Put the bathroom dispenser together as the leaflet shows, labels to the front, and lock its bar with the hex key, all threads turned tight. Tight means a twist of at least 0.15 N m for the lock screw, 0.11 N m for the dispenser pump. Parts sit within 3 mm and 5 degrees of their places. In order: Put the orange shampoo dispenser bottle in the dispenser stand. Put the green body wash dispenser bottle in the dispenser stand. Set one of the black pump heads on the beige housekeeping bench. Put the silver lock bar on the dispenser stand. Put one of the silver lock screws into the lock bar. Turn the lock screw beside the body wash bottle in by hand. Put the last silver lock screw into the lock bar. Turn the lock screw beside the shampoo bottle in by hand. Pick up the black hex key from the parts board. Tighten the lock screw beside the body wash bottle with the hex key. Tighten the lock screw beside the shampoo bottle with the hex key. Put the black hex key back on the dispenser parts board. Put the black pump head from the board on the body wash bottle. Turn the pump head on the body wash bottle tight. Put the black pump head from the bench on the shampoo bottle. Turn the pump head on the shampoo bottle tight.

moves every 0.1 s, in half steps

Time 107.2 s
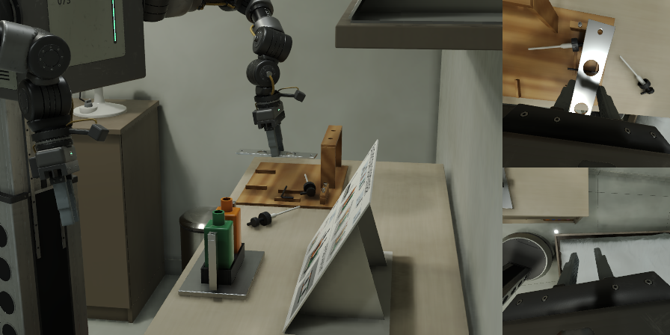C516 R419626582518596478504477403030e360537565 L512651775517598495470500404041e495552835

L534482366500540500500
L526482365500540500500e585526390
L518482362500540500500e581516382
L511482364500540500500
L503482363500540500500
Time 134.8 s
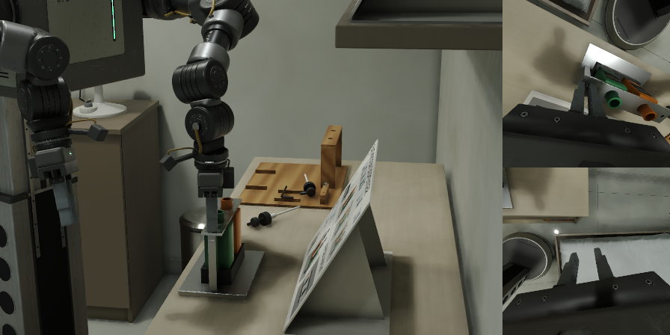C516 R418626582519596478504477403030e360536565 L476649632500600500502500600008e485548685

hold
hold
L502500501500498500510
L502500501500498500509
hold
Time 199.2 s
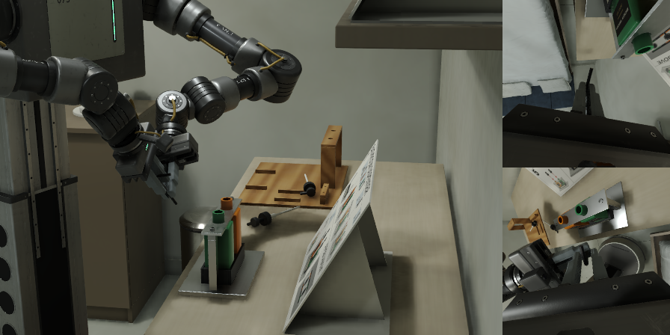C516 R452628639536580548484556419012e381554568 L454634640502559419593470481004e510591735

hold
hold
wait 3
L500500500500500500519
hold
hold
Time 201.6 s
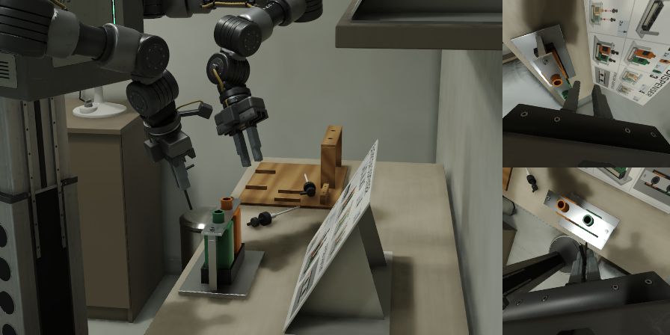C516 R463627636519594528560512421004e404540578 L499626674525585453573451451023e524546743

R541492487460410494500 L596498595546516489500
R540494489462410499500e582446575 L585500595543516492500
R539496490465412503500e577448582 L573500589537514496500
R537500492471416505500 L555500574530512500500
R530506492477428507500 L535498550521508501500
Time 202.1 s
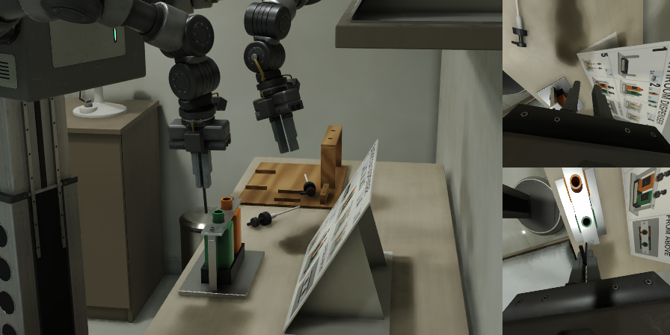C516 R473627634503600507599498485004e424528597 L517626695524594478563467429023e526537759

R522508491481444506500 L518498527513504500500e500486513
R513506492488464504500 Le499488502
R506504496495482502500
R503502499
R500500500500498500500
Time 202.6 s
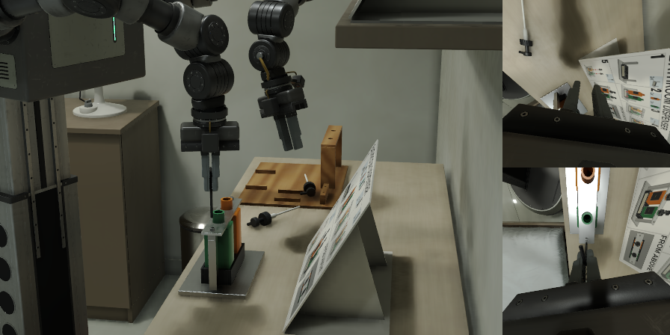C516 R476628632500600500600500508004e431526605 L519626697524595481562470428023e526535760

hold
hold
R500502500
R500504500500492500500
R500508500500484500500
R499510502500480500500
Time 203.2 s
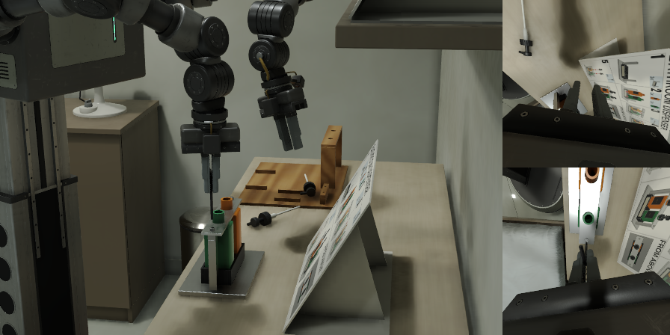C516 R476629632499600500599501515004e431526606 L519626697524595481562470428023e526535760

R499512502500480500500
R500510500500480500500
R500510500500480500500
R500510500500480500500
R500510500501480498500
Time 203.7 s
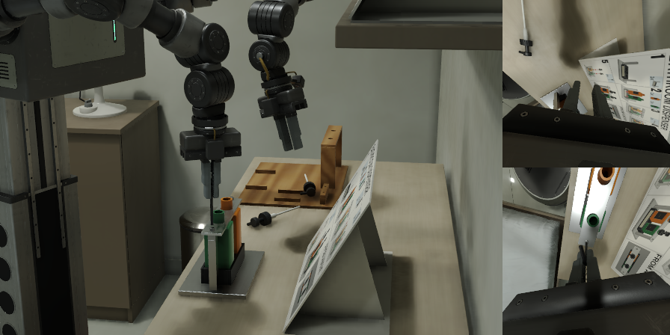C516 R476632632499600500595501532004e432527607 L519626697524595481562470428023e526536760

R500508500501484498500
R498508499500488500500
R499508497
R501508498
R500508500
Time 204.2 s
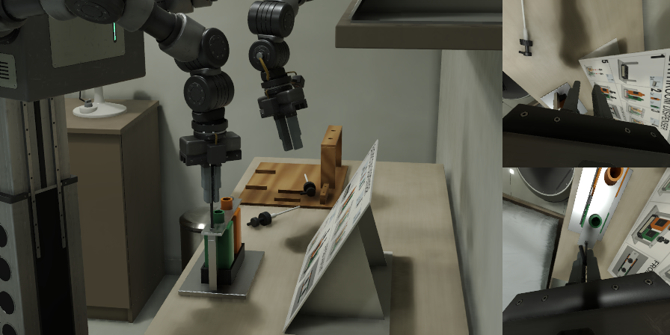C516 R476634632500600500592500539004e432528607 L519626697524595481562470428023e526535760

R500508500
R498506499
R500500500
hold
hold
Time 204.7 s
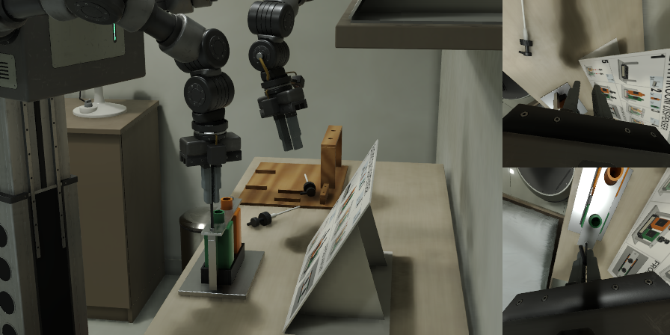C516 R476634632500600500592500539004e433529607 L519626697524595481562470428023e526536760

hold
hold
hold
R498500499500524500500
R498500499500550500500
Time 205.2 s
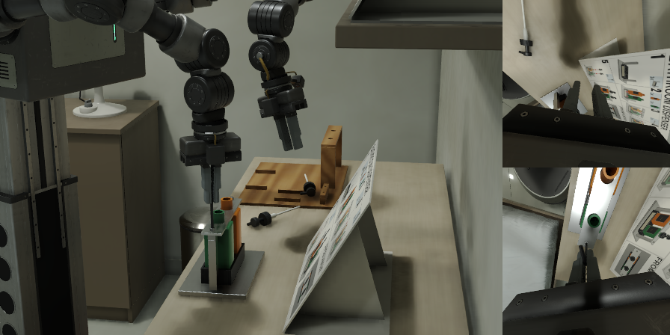C516 R476634632500600500596500529004e432529607 L519626697524595481562470428023e526535760

R500500500500582500500
R500500500500604500500
R500502500500616500500
R500502500498618499500
R500502500498620499500
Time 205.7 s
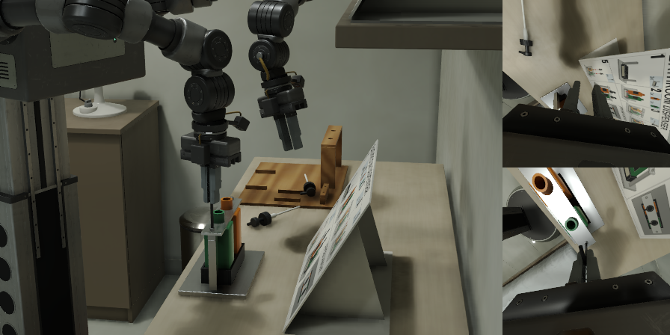C516 R476634632500600499580500440004e431535603 L519626697524595481562470428023e526535760

R500502500500622500500
R501502498501620498500
R501502498501622498500e496518494
R501502498498620499500e499500497
R500502500498620499500e500500500
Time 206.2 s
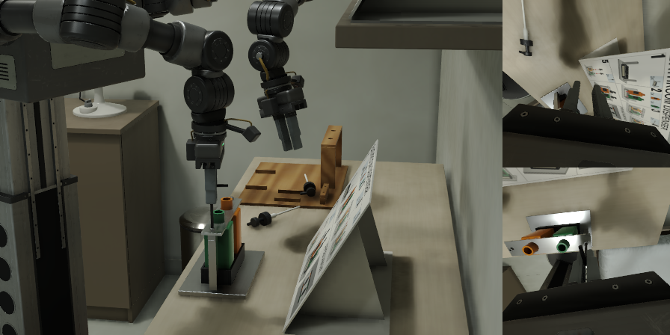C516 R476634632500600500487500401004e430540601 L519626697524595481562470428023e526536760

R501502498498618499500e500502500
R501502498498616499500e500504500
R501502498500598500500e501492503
R501502498498576499500
R501502498498554499500
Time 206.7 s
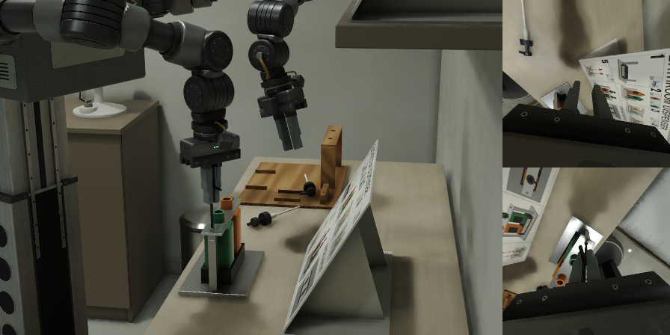C516 R476634632500600500417500444004e430540601 L519626697524595481562470428023e526536760

R501502498498542499500
R501502498500536500500
R501502498500536500500e501494503
R501502498500536500500
R501502498498536499500e501490503
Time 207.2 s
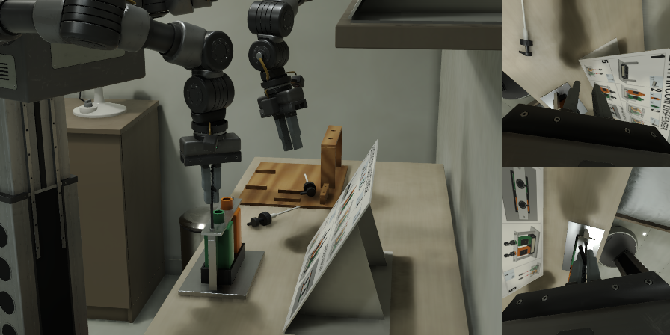C516 R476634632500600500403500474004e430540601 L519626697524595481562470428023e526536760

R501502498498536499500
R501502498498536499500
R499500497498536499500
R499500497500536500500
R499500497500536500500e500500500
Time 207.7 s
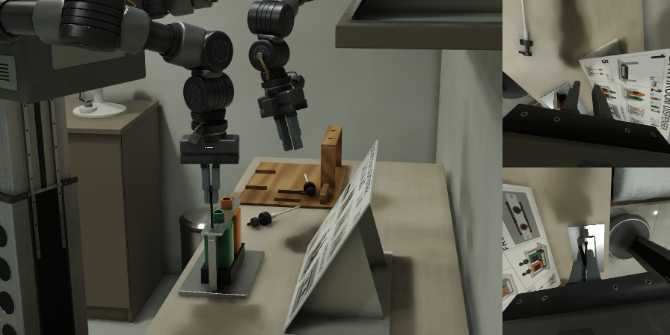C516 R476634632500600500400500506004e430541601 L519626697524595481562470428023e526536760

R501500498499536502500e504488506
R501500498497536501500
R499500497498536499500
R499500497498536499500
R499500497500536500500
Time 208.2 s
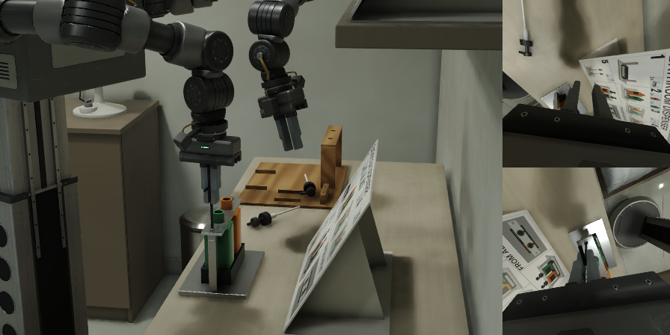C516 R476634632500600500407500537004e430541601 L519626697524595481562470428023e526536760

R501500498500536500500e501504503
R501500498498536499500e503490503
R501500498498538499500e502488505
R501500498498536499500
R501500498500528500500
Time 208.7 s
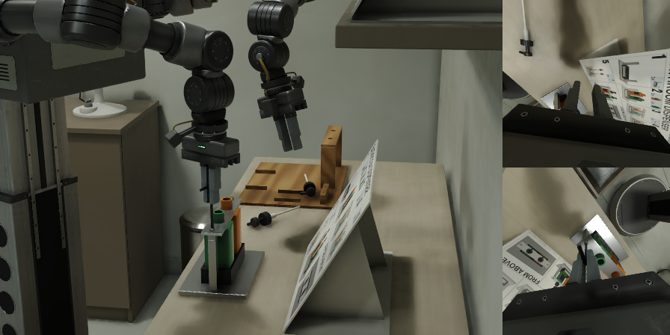C516 R476634632500600500422500563005e430541601 L519626697524595481562470428023e526536760

R501500498500520500500
R501500498500514500500
R501500498498512499500
R501500498498514499500
R501500498499514497500
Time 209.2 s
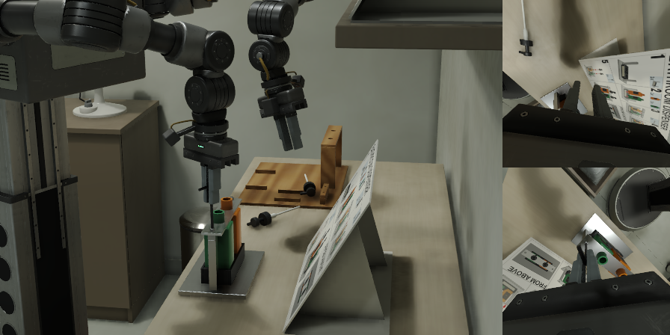C516 R476634632499600500430499571005e430541601 L519626697524595481562470428023e526536760

R501500498499514497500
R500500500500496500500
hold
hold
hold
hold
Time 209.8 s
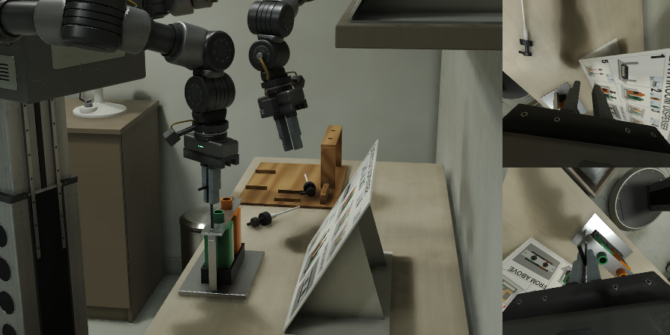C516 R476634632499600500429499571005e430542601 L519626697524595481562470428023e526536760

R500500500500498500500
R500500500500490500500
R500500500500486500500
R500498500500490500500
R500494500
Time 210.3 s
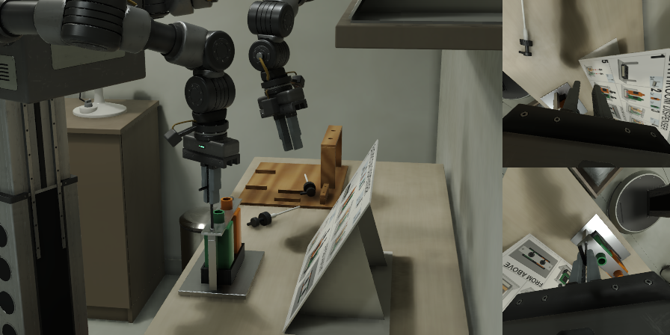C516 R476634632499600500424499565004e430541601 L519626697524595481562470428023e526536760

R500490500
R500488500
hold
hold
R498500499
hold
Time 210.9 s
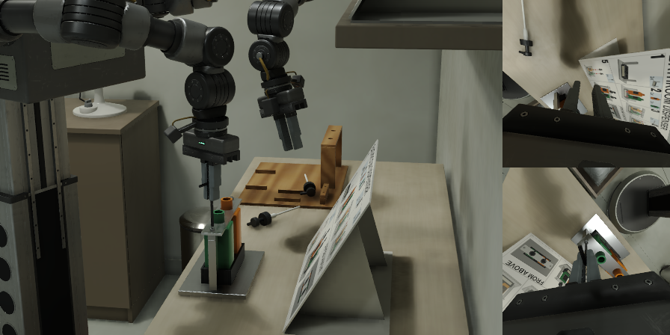C516 R476633632499600500424499565004e430540601 L519626697524595481562470428023e526536760

hold
R500494500 L501500509500498500500
R499484502500498500500e501476504 L504500518500494500500
R501470504500490500500e501458509 L511500540500488500500
R503458510500480500500e500450511 L517498561499482502500
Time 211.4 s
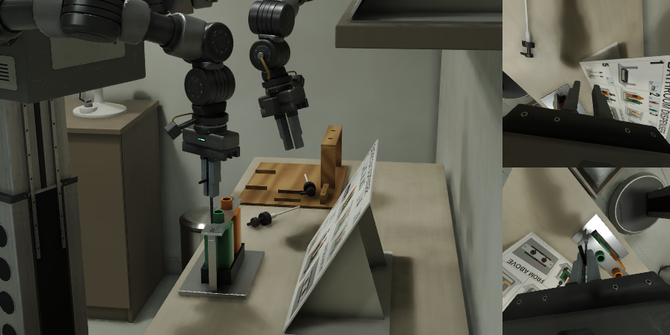C516 R476630632499600500423499563004e430536602 L520626701525595482565470431023e526536763

R504454518500460500500e503454516 L518498582499478502500
R507456528500438500500e507454523 L518500593499474502500
R510462533502416501500 L515502590501474503500
R513468536502404501500 L512500581502476501500
R514476539502398501500 L509500560502482501500
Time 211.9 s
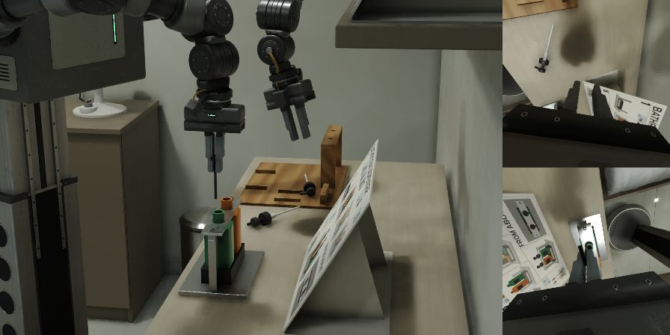C516 R478620639499600500400499510004e432525608 L524626722527596488579471446023e524537783

R511482540501398498500 L504500537500488500500
R510484539501396498500 L502500518
R509486541503396499500
R511490542502396501500
R509492541500396500500
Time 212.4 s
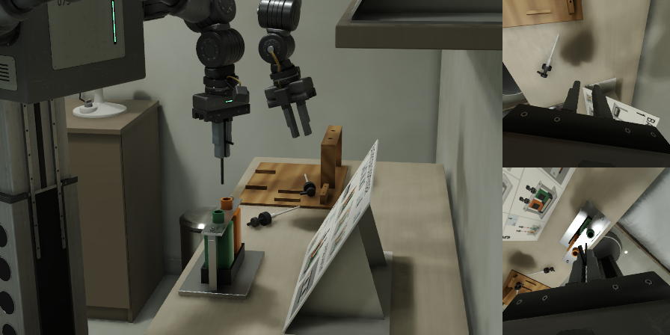C516 R481616650499600500432500427004e436518618 L525626727527596489582471450023e523537788

R508496543501396498500
R506498542501396498500
R506502542502396501500
R506506542500394500500
R504510542500394500500e513504534
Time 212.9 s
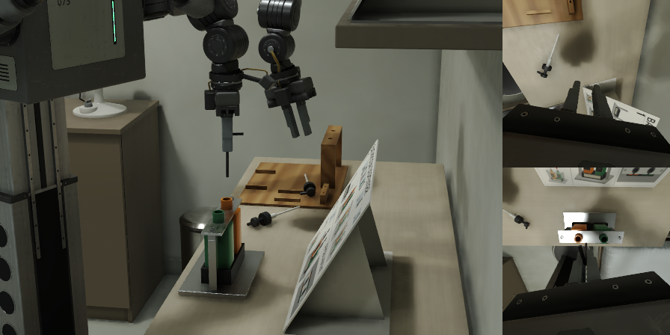C516 R483616660500600500517500401004e439514630 L525626727527596489582471450023e523537788

R504512544501396498500e514514526
R504516544502396501500e515520524
R502518543502396501500e517524525
R502524543500398500500e517530525
R501528540501402498500e515532522
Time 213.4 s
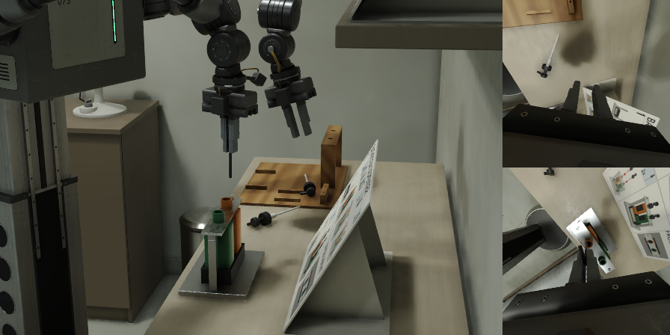C516 R484620671500600500589500453004e443519636 L525626727527596489582471450023e523537788

R499534538501410498500e516540520
R500534532500424500500e514544513
R500528523500446500500e512536515
R502520513500466500500
R498510506500484500500
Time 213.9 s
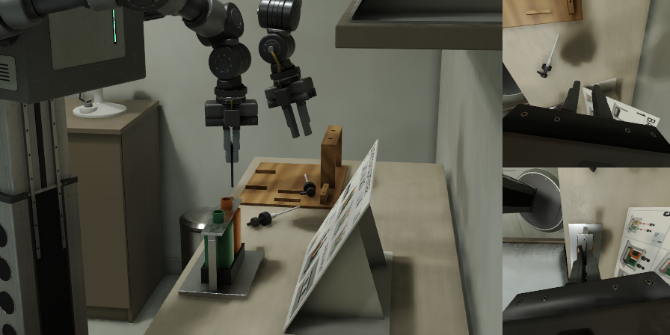C516 R485628679500600500599500510004e446527641 L525626727527596489582471450023e523537788

R497504501500494500500
hold
R500498500
hold
hold
R500500500
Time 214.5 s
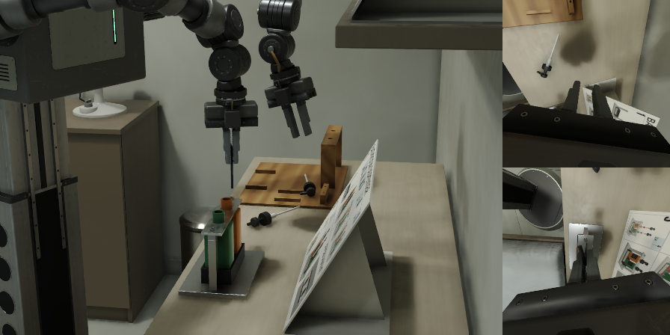C516 R485628679500600500599500513004e446527641 L525626727527596489582471450023e523537788

R500504500500488500500e501508496
R498508499502472501500e503518492
R498512499502464501500e502516494
R498514499500462500500
R499512502501462498500
